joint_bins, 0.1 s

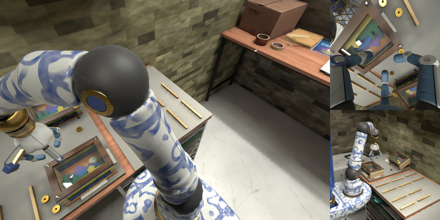R joints -17 16 21 101 -6 64 22, 412 246 157, 0 0 -100, 95 31 0, 48, tips 0 -38 141, 25 15 133, -25 14 133. Torso joints 544. Base. Camera 0 103 663, 50 -40 -77, -63 -78 0

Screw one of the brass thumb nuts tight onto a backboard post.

131 130 132 125 126 129 102 68 128 131 128 126 127 128 128 128 128 128 128 128 128
